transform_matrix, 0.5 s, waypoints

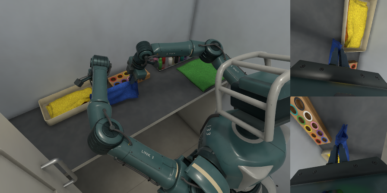R 562 47 160, 33 14 -93, -91 32 -27, 6. L 617 228 159, 33 15 -93, 91 -31 27, 6. Base. Camera 26 445 781, 49 -45 -75, -68 -73 -2
right matrix: -0.263 -0.907 0.328 0.562 -0.937 0.321 0.136 0.047 -0.229 -0.272 -0.935 0.160; gripper: 0.006
left matrix: 0.250 0.912 0.326 0.617 0.940 -0.310 0.146 0.228 0.234 0.270 -0.934 0.159; gripper: 0.006
base: 0.000 0.000 0.000

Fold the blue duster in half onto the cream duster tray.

right matrix: -0.316 -0.824 0.471 0.607 -0.923 0.383 0.051 0.059 -0.222 -0.418 -0.881 0.183; gripper: 0.008
left matrix: 0.301 0.829 0.472 0.682 0.925 -0.373 0.065 0.234 0.230 0.417 -0.879 0.183; gripper: 0.007
base: 0.001 0.000 0.000
